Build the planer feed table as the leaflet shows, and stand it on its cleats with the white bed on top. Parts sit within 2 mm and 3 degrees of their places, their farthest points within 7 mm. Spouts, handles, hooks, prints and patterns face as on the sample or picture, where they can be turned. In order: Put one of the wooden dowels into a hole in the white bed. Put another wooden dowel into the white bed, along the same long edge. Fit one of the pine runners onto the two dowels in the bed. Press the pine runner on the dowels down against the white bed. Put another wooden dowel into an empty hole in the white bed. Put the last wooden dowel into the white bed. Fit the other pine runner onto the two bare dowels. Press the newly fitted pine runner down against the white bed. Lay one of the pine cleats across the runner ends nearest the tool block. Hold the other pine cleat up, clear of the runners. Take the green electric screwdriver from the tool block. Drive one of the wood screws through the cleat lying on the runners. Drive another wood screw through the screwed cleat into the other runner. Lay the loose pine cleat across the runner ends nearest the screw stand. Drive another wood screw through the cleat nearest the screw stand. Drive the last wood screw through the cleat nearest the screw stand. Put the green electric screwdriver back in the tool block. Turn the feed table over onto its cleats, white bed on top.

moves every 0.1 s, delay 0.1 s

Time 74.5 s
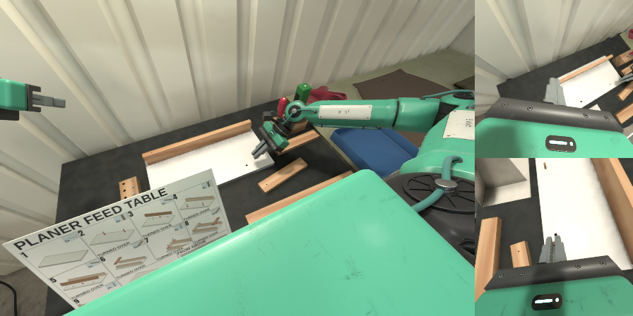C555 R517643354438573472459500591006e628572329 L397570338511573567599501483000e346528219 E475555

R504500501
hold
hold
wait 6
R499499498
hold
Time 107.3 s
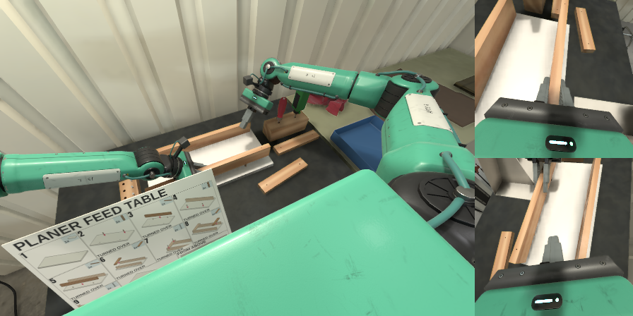C555 R504627375453574452428499569000e605573346 L475644337566569531543500410019e370561276 E475555

L501503497500501500500
L501505497
L500506498500500500500
L500507498
L500507498
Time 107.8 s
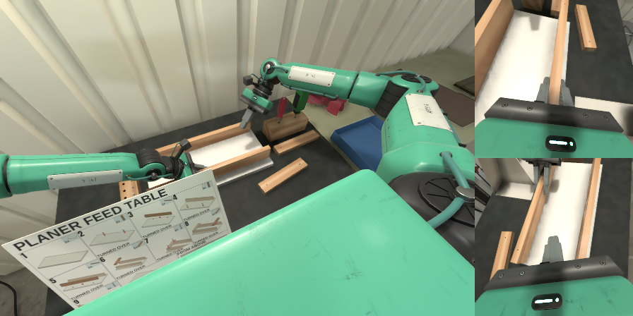C555 R504627375453574452428499569000e605573346 L476647337566569530542500409019e371563277 E475555

hold
hold
hold
hold
R500499496500501500500 L500502498
R500499493500503500500 L500500498500500500513
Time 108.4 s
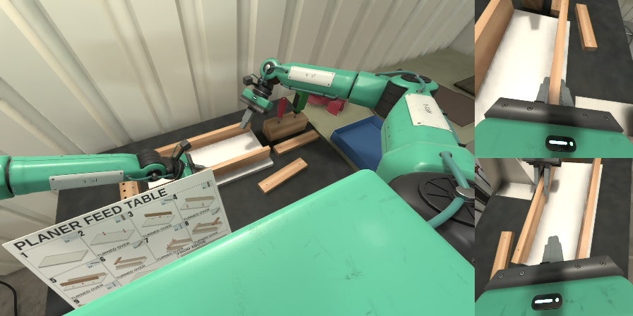C555 R504627375453574452428499569000e605573347 L476647337566569531542500409019e371564277 E475555

R500500489500505500500
R501500484499506500500 L500499498
R502501478499508500500 L500494498
R502502474500510500500 L500488497e499492500
R502502472500511500500 L498479496e497486498
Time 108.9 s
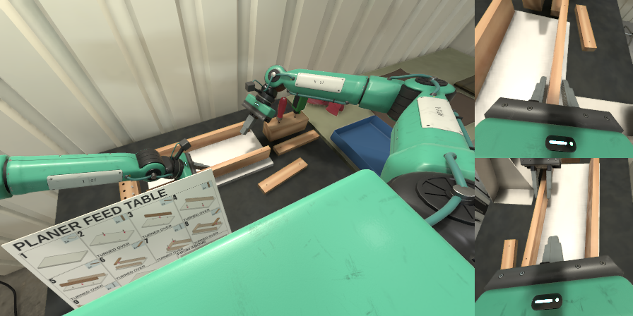C555 R504628367448574458437499577000e611572342 L476646337566569531542500409032e371563277 E475555

R502501472499511500500 L495474495e493483494
R501501474499510500500 L485476492500500501500
R501501478500509500500 L475484487499500502482
R501502482500508500500 L466490482499500502500
R501505485500506500500 L461494480499500503473
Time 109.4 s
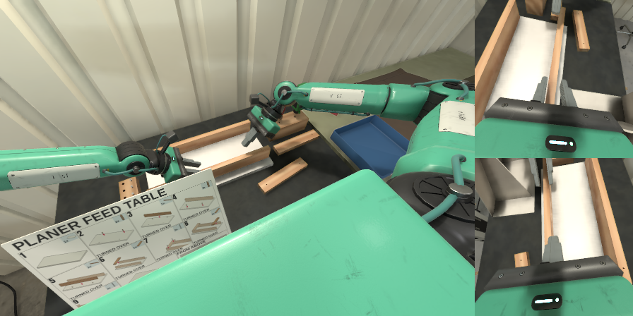C555 R505629354440574468453500588000e621570335 L467635333565570530542500409016e365554271 E475555

R501508488500504500500e503498497 L465497482499500503500
R500509491500503500500 L473499486499500502500
R500510496 L480504490499500502500
R500510498 L487509493
R500507499 L494509496
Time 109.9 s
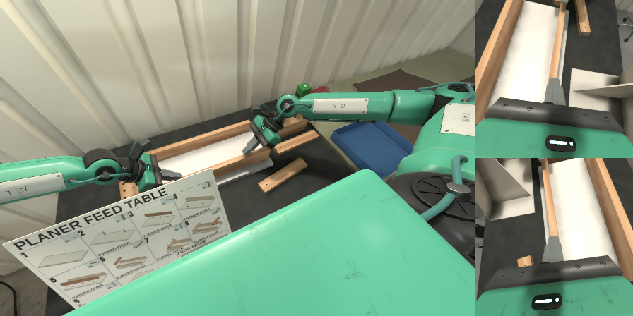C555 R506634350439574472458500591000e624570333 L452635326561573529542500409000e355554256 E475555

R500504498 L498506498
L500502499
hold
hold
L500500499
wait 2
R500501499 L500501498
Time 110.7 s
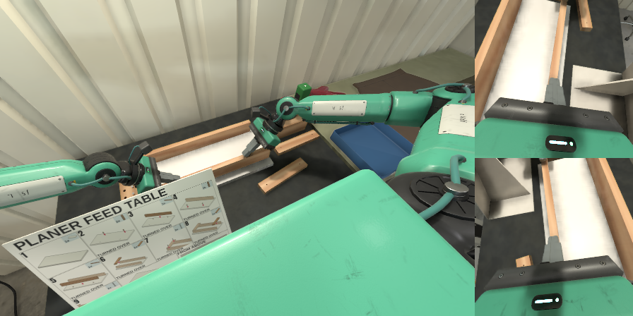C555 R506636350439574471458500591000e624571333 L451638325561574529542500409000e354556255 E475555

R500503499 L500503498
R500505499 L500505499
R500506499 L500507499
R500508499 L500510499
R500509499 L500511499
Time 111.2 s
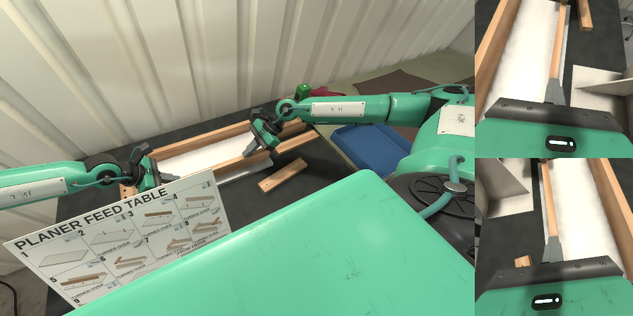C555 R506638350438573472458500591000e624572333 L451639326561573529543500409000e354557256 E475555

R500510499 L500512499
R500511499 L500513499
R500512499 L500514499
R500513499 L500515499
R499515499 L500517499
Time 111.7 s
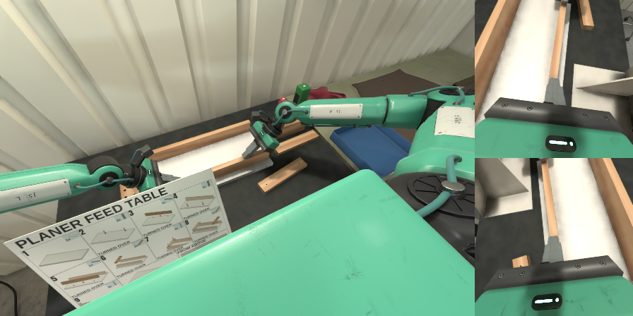C554 R506640351438573472458499591000e623573334 L450641327562573530542501409000e354559256 E475555

R499517499 L500519499
R499519499499500498500 L500520500
R499520499 L500521500
L500522500
hold
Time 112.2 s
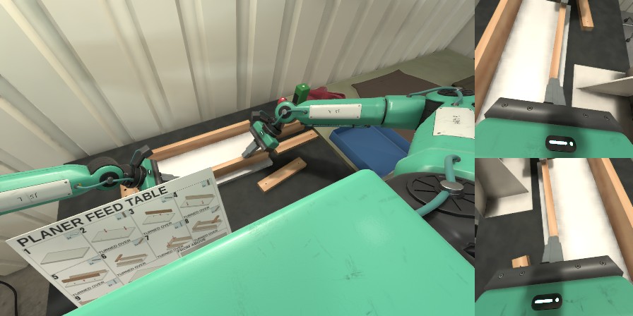C554 R505640352437572472458499591000e622574336 L450642328563572531543502410000e353561257 E475555

R499521499
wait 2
R499516499 L500516500
R499510499 L500508500
R499497499 L501493500
R498482499 L500475501498501502500
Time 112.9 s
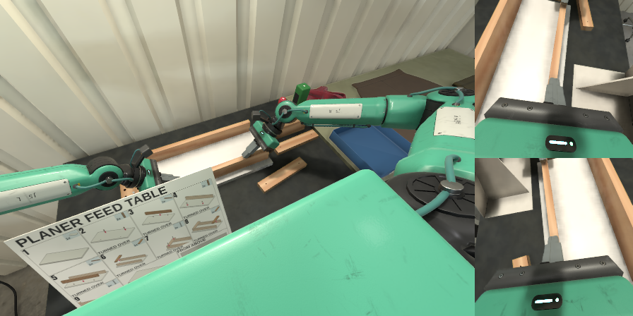C554 R506640351437572471458500591000e623573334 L450641327562572530543501410000e354560256 E475555

R498470499 L499457503498504502500
R501469496 L497451503498507503500
R500478497 L496450505497509504500e503477504
R500489499 L495452507497510504500e506477508
L498450504499507503500
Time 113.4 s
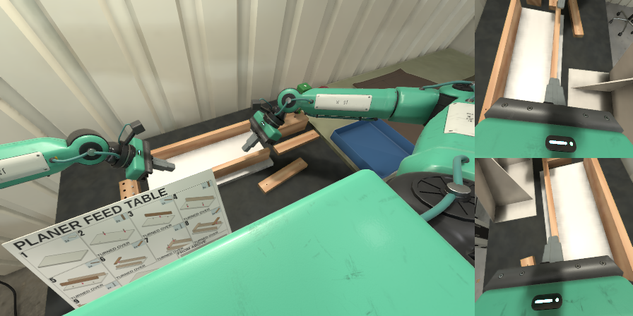C555 R506628350439574471458500591000e625569333 L450621328561576521535498406000e354549254 E475555

R500500500 L502450498
L504449493502497499500
L505450492503492497500
L505457494503491497500e498478486
L504466497502492497500e500482490
